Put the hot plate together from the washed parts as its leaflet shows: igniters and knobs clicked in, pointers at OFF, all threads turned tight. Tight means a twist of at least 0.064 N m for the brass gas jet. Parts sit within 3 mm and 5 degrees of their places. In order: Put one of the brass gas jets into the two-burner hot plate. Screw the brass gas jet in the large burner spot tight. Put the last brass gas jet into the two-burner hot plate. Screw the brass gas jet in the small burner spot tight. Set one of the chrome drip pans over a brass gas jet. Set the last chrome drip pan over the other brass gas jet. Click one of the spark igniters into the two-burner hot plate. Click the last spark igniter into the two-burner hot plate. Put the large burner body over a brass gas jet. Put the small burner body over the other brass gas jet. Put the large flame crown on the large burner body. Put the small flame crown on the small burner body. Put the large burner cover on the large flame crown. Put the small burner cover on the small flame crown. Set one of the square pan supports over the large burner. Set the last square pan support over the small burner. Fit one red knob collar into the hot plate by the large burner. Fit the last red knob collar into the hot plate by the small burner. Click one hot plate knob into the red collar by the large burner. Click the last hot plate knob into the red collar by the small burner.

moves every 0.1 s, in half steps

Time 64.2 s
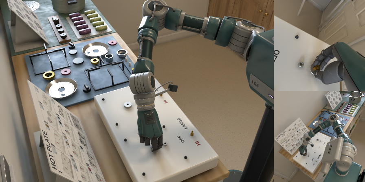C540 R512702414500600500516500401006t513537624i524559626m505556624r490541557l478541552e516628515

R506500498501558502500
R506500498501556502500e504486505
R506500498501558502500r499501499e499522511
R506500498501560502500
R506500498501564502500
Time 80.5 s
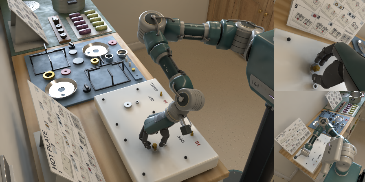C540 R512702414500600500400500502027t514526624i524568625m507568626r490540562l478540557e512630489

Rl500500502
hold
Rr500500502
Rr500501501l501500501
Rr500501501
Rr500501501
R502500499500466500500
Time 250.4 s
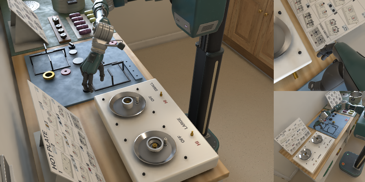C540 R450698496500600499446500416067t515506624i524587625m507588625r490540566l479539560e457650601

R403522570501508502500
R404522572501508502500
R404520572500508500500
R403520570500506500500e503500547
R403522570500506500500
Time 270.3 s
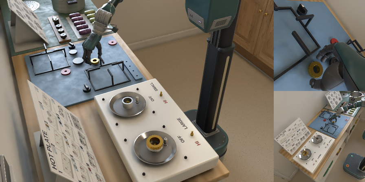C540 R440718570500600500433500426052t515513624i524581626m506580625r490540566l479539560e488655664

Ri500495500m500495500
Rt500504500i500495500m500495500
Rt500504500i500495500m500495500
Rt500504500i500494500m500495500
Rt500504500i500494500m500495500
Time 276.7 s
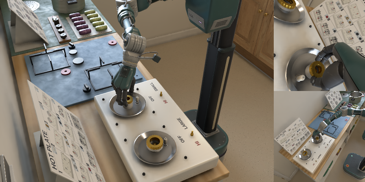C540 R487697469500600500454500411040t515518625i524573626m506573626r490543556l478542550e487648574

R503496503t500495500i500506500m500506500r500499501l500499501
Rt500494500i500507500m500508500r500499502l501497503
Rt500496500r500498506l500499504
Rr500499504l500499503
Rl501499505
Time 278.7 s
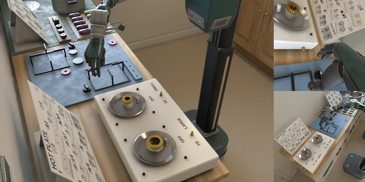C540 R453695520500600500478500402068t515505625i524588626m506588626r490540566l479539560e474649625

R432514602500484500500
R435516603502484499500
R435518603502484499500
R434520602500486500500e512510544
R436528599501486502500
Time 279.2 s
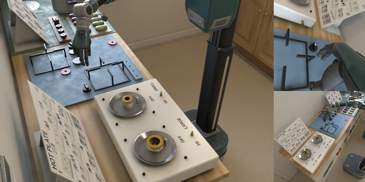C540 R435699547501600500492500400068t515505625i524588626m506588626r490540566l479539560e478652641

R439536596501486502500
R443546588500486500500
R448552580500488500500
R463544561501490502500
R479526538501494502500
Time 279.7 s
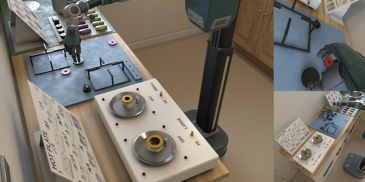C540 R421710568501600499503499400068t515505625i524588626m506588626r490540566l479539560e480658645

R493510517
R499502504
hold
hold
hold
hold
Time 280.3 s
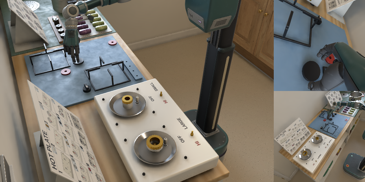C540 R418713572500600499504499400068t515505625i524588626m506588626r490540566l479539560e480659644

R505498496
hold
hold
hold
R502506499
R504514499
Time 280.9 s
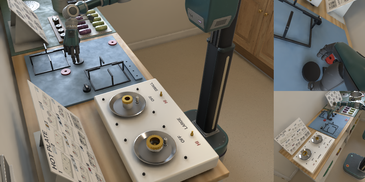C540 R419713571500600500504500400068t515505625i524588626m506588626r490540566l479539560e480659644

R504524499e497506490
R504528499
R502524499
R503516501t500501500i500499500m500497500
R503506501t500503500i500496500m500495500
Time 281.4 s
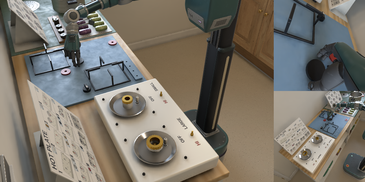C540 R419719571500600499504500400068t515505625i524588626m506588626r490540566l479539560e480661643

R504502499
R504500499t500503500i500496500m500495500
Rt499503500i500496500m500494500
Rt499503500i500496500m500494500
Rt500503500i500495500m500494500
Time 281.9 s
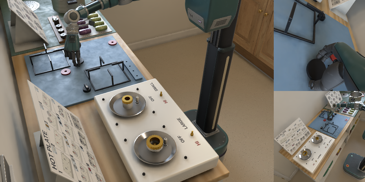C540 R419720571500600499504499400057t515509625i524582626m506579626r490540566l479539560e480661643

Rt500498500i500495500m500499500
Ri500495499m500500499
Ri500494500
R504488499t500503500i500498500m500497499
R508476498502502499500t500509499i499497499m500494499r500500498l500500498
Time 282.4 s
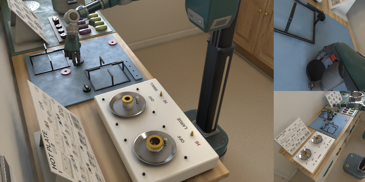C540 R419719571500600500504500400056t515507625i524576626m506578625r490540566l479539560e480661643

R519456487500508500500t501515499i499495499m500492499r500500497l501500497
R536442475500516500500t501512499
R555432463500526500500t500511499i500493499m500493499r500500497l501501497
R569430454500534500500t500509499i500492499m500492499r500500497e507462540
R577430447500536500500t499501501i500498501m500498501r500500503l500500503
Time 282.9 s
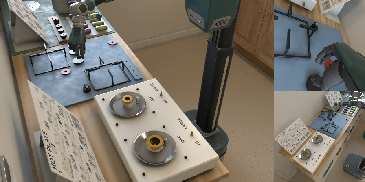C540 R429705565500600500487500401028t516524623i523567624m506567624r490540561l479540556e482654652

R579430447500538500500t499501501i500499501m500498501
R574434448499538498500t499501501i500499501m500498501
R567440455499534498500t500504500i500496500
R551454464499526498500t500505500i500496500m500496500
R534470476500516500500t500505500i500496500m500496500
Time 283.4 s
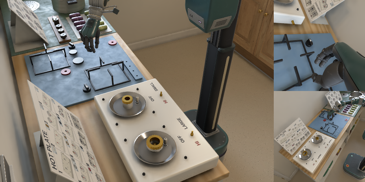C540 R446689553500600500458500409021t515527624i523564625m506563625r490540566l479539559e481646654

R517486488500508500500t500505500i500496500m500496500
Rt500504500i500496500m500496500
Rt500504500i500495500m500496500
Rt500504500i500495500m500496500
Rt500504500i500495500m500496500
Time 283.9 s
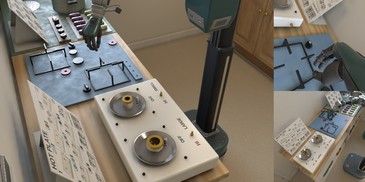C540 R448687552500600500454499411009t515533624i523558625m506557625r490540566l479539559e481645653

Rt500505500i500495500m500496500
Rt500505500i500495500m500496500 B500502500
Rt500505500m500496500 B500508500
Rt500505500 B500516500
Rt500504498i500497499m500498499 B500524500
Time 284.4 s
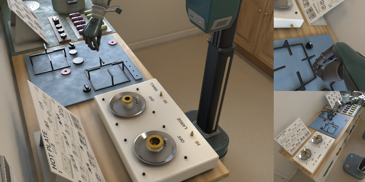C540 R449687549500600499454499411000t515540625i524551626m506551625r490540566l479539559e482645650

Rt501510496i499494498m500496498r500500498l500500498 B500531500
Rt501513495i498493497m500494497r500500497l500500497 B500538500
Rt500504499i499498499m500498499l501500497 B500544500
Rm500499500r500500497l501500497 B501550500
Rr500500497 B501556500
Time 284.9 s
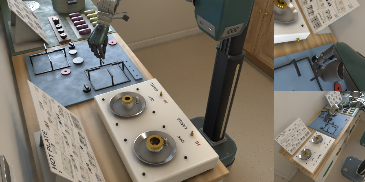C540 R458687530500600500454499411000t515542624i524551625m506550625r491540562l479539556e491645631

Rt500503499r500501498l500501498 B501561500
Rr499501499 B500565500
B500568500
B500570499
B501572499
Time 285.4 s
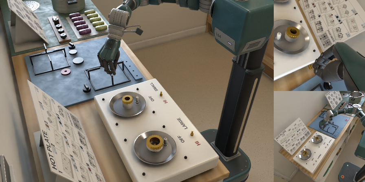C540 R473687499500600500454500411000t515542624i524551625m506550625r490541560l479540554e505645600

R502498499l500500501 B501574500
B500575500
B500575500
B500573500
B501571500
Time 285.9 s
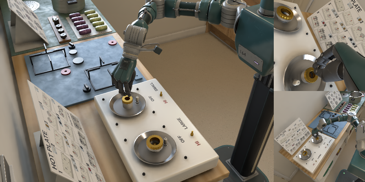C540 R489687464500600500454500411000t515542624i524551625m506550625r490541560l478540555e522645565

B501569499
B501566499
B500561500
B500556500
B500551500
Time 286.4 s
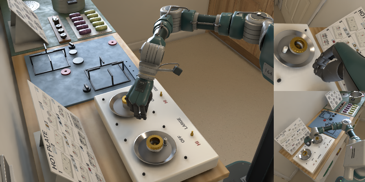C540 R503687433500600500454500411000t515542624i524551625m506550625r490541560l478540555e536645535

B500546500
B500539500
B500532500
B500525500
B500518500
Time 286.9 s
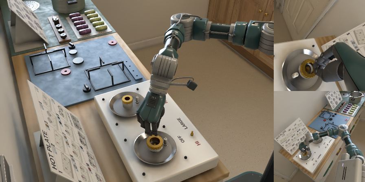C540 R512687415500600500454500411000t515542624i524551625m506550625r490541560l478540555e545645517

B501510500
hold
hold
hold
hold
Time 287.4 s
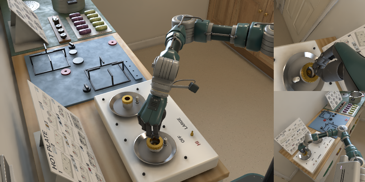C540 R512687414500600500454500411000t515542624i524551625m506550625r490541560l478540555e546645515

hold
hold
hold
hold
R495500510500508500500
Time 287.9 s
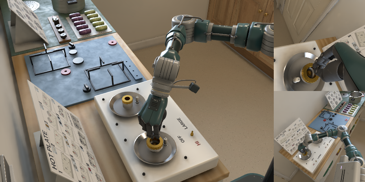C540 R512687413500600500454500411000t515542624i524551625m506550625r490541560l478540555e545645515

R487500523500516500500m500499499
R471500545500530500500t500494501i501507502m500508501r500500501l501499501
R459500562500542500500t500477502i502523503m501523502r500500504l500500502
R454500570500548500500t500467501i501533501m500533501r500499505l500500502
R455500567503546501500t500470499i500529498l500500502
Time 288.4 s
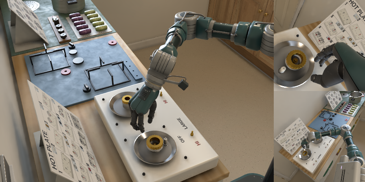C540 R502687428500600499427500431045t515517626i525577628m507577627r490540565l478540557e549645522

R464498550503536501500i498517497m499517498r500500502l500500502
R477498533501524502500
R490500516500512500500l501500501
Ri500501500m500501500
Rl501499501
hold
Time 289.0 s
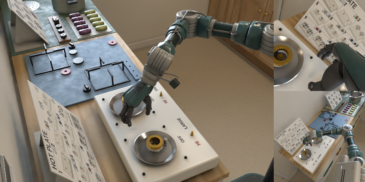C540 R498688434500600500418500443068t515505624i523588625m506588625r490540566l479540559e551645525

hold
B500497500
B500491500
B500484500
B500478500
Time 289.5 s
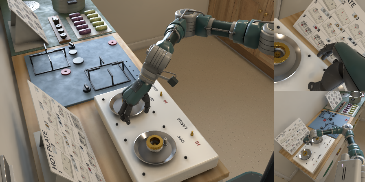C540 R496687436500600500418500443069t515505624i524588625m506588625r490540566l479539560e549645528

B500473500
B500468500
B500463500
B499458500
B499455500
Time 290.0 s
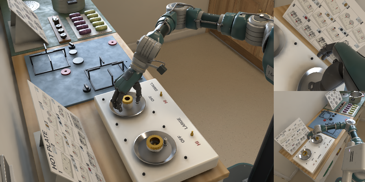C540 R488688455500600500418500443069t515505624i524588625m506588625r490540566l479539560e542645544

B500452500
B500450500
B500448500
B500447500
B500447500
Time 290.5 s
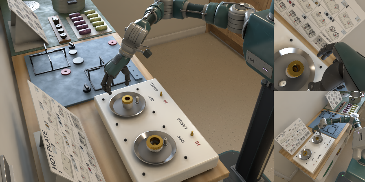C540 R478688477500600500418500443069t515505624i524588625m506588625r490540566l479539560e531645568

B500447501
B499449501
B499451500
B500454500
B500458500
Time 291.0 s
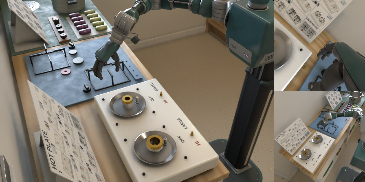C540 R465687503500600500418500443069t515505624i524588625m506588625r490540566l479539560e519645591

B500462500
R503498497 B500467500
B500472500
B499478500
B499483500
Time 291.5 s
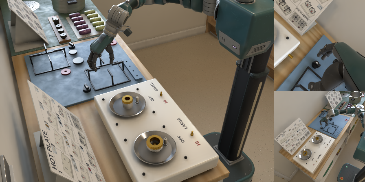C540 R459688516500600500418500443069t515505624i524588625m506588625r490540566l479539560e512645606

B500489500
hold
hold
hold
hold
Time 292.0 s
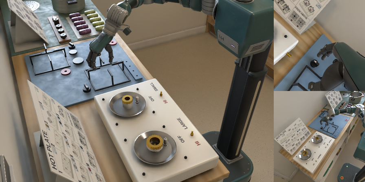C540 R458687517500600500418500443069t515505624i524588625m506588625r490540566l479539560e511645609

hold
hold
hold
hold
R495502510500508500500
R485508524500518500500
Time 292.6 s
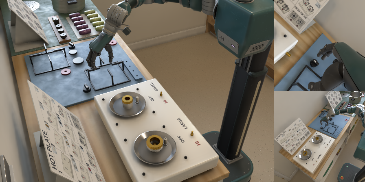C540 R458687518500600500418500443069t515505624i524588625m506588625r490540566l479539560e511645609

R469518546500532500500
R456524565501544502500
R447528576503552501500
R446528579503556501500
R446530579500558500500
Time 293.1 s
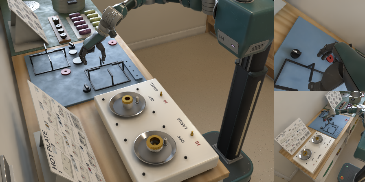C540 R445694535500600500402500481068t515505624i524588625m506588625r490540566l479539560e513647612

R444530579501556502500e499506498
R444532579503556501500e495504491
R444534579503556501500e491508484
R444538579501556502500e489514480
R446540579501556502500e484516471
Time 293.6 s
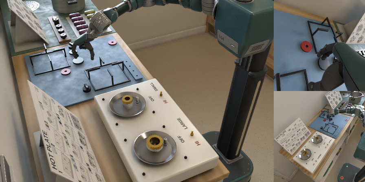C540 R430704557500600500405500532068t515505624i524588625m506588625r490540566l479539560e512649609

R447536576502556499500
R452532571503550501500
R465526554501538502500
R478516535501526502500
R490506516
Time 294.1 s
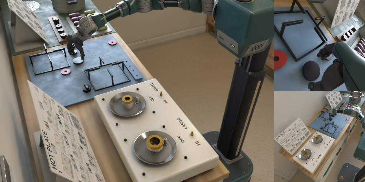C540 R418712573500600500425500566068t515505624i524588625m506588625r490540566l479539560e508653601

hold
hold
hold
R503502497
R505508496
